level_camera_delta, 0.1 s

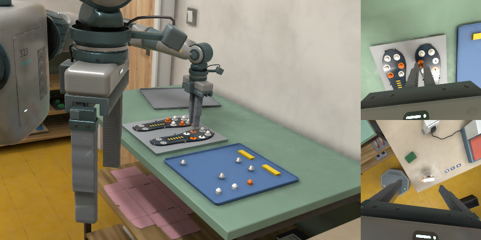R -85 274 470, 0 100 0, -5 0 -100, 128. L 89 542 1407, 0 100 0, 53 0 -85, 15. Base. Camera 595, 2 36 93, 100 -7 0

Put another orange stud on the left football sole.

R500500500 L500505500500500500485 B500500500
